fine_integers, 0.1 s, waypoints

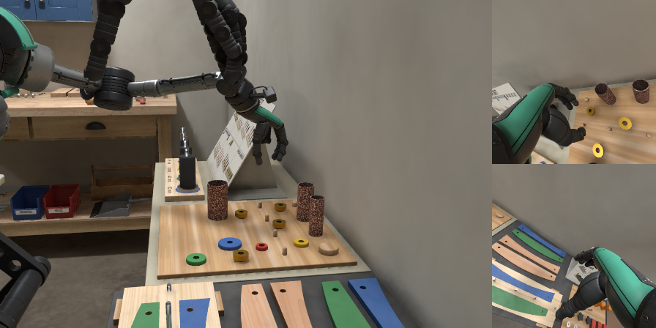R 417 -384 414, 0 0 -100, 100 0 0, 96, tips 15 -12 123, 21 106 124, 4 106 125, -13 107 122, -28 104 102. L 626 265 154, 0 2 -100, -81 -58 -1, 44, tips 15 -18 124, 24 -76 125, 7 -76 125, -10 -41 66, -22 -39 60. Base. Camera 439 -808 445, 12 95 -27, 99 -12 1
41726,-38415,41398,22205,22219,-36,9600,1501,-1196,12309,2110,10565,12424,397,10622,12531,-1252,10668,12163,-2813,10436,10223,62566,26521,15385,-27769,14323,71,4368,1476,-1758,12441,2398,-7604,12513,653,-7647,12489,-986,-4067,6578,-2158,-3934,5966,0,0,0

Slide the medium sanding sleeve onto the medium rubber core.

41692,-38409,41432,22213,22220,-10,9600,1493,-1193,12310,2112,10562,12425,393,10620,12531,-1256,10666,12164,-2816,10434,10224,70816,16998,14016,-27699,14387,-31,4299,1462,-1767,12439,2421,-7556,12508,650,-7562,12486,-987,-4071,6592,-2147,-3957,5890,-35,-50,0
